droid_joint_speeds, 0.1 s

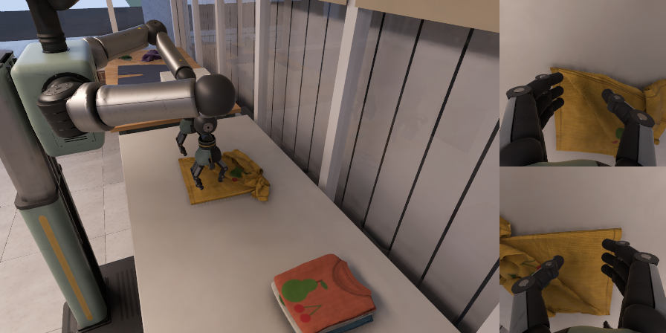R joints 101 31 -116 119 -67 -2 0, 430 -133 77, 0 0 -100, -100 8 0, 59, tips 0 -39 145, 23 38 146, 0 38 146, -23 37 146. L joints 102 30 -120 117 -64 -1 -10, 438 139 66, -1 0 -100, 100 -6 -1, 60, tips 0 40 144, 23 -38 146, 0 -38 146, -23 -38 147. Torso joints 739. Base. Camera 180 -1040 754, 34 76 -55, 91 -41 1

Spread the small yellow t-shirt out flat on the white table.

[-0.13, 0.00, -0.04, 0.22, 0.02, -0.24, 0.24, 0.53, 0.000, 0.000, 0.000, 0.000, 0.000, 0.000, 0.000, 0.000, 0.000, 0.000, 0.000, 0.000, -0.06, 0.03, -0.02, 0.15, 0.01, -0.13, 0.10, 0.52, 0.000, 0.000, 0.000, 0.000, 0.000, 0.000, 0.000, 0.000, 0.000, 0.000, 0.000, 0.000, 0.000, 0.000, 0.000, 0.00]
